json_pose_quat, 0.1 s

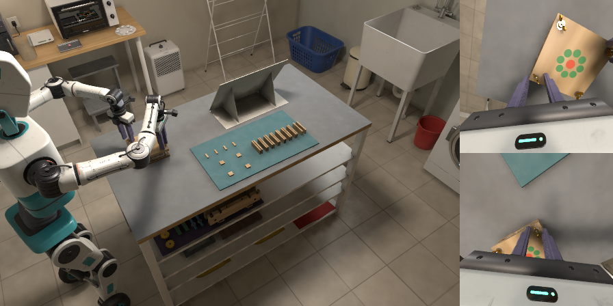R 576 -150 939, -1 0 -100, -85 -53 1, 32. L 492 24 937, 0 0 -100, 21 -98 0, 40. Base. Camera -93 -1251 2132, 50 49 -72, 67 -74 -4
{"right": {"position": [0.576, -0.150, 0.939], "rotation": [0.004, 0.876, -0.483, -0.003], "gripper": 0.032}, "left": {"position": [0.492, 0.024, 0.937], "rotation": [0.002, -0.994, -0.107, -0.002], "gripper": 0.040}, "base": [0.000, 0.000, 0.000]}

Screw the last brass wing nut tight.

{"right": {"rotation": [0.004, 0.873, -0.488, -0.003], "gripper": 0.047}, "left": {"gripper": 0.041}}
